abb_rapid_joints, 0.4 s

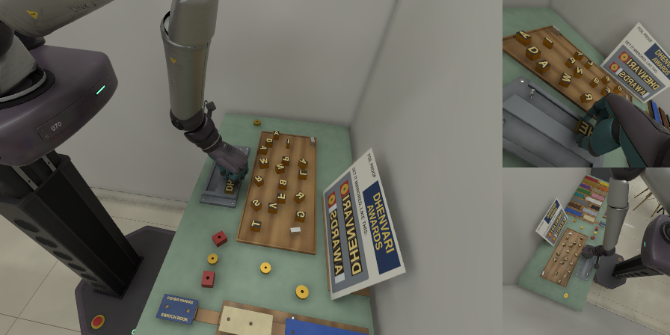R joints -9 75 23 118 33 -51 -25, 390 176 38, -9 -2 -100, 99 6 -9, 13, tips 14 28 125, 16 68 125, 6 45 64, -10 42 58, -22 41 52. Torso joints 868. Base. Camera 546 -294 610, -14 67 -73, 98 22 1
MoveAbsJ [-8.8,75.0,22.6,117.6,32.8,-51.2,-24.9], vmax, fine, tool0;
g_MoveTo 12.9;
Set_thumb [14.4,28.1,124.6];
Set_index [15.6,67.6,124.9];
Set_middle [6.3,44.5,64.1];
Set_ring [-9.8,42.0,57.7];
Set_little [-21.6,40.8,52.4];
Set_torso [867.8];
Set_base [0.0,0.0,0.0];

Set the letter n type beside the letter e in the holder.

MoveAbsJ [-8.8,70.1,23.3,119.8,34.9,-49.1,-26.6], vmax, fine, tool0;
g_MoveTo 20.7;
Set_thumb [14.4,21.8,124.5];
Set_index [15.5,70.9,124.9];
Set_middle [6.3,44.0,69.6];
Set_ring [-9.8,40.5,60.7];
Set_little [-20.6,38.3,54.9];
Set_base [0.1,0.0,0.0];
